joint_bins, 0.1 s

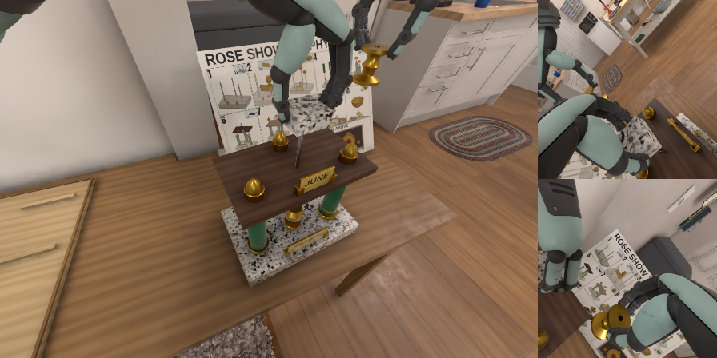R joints 134 70 -61 91 133 -101 52, 598 -133 310, 2 1 -100, 80 60 3, 28, tips 13 19 104, 20 59 105, 5 59 106. L joints 129 47 -53 95 128 -98 51, 522 -42 267, 1 1 -100, -46 89 0, 39, tips 12 -13 104, 21 -65 105, 5 -65 105. Torso joints 47. Base. Head 0 21. Camera 316 -1 374, 68 0 -73, 0 -100 0

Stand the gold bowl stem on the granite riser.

128 128 128 128 128 128 128 40 128 128 128 128 128 128 128 128 128 127 128 128 129 127 129 128 77 128 128 128 128 128 128 128 128 128 128 128 128 128 128 128
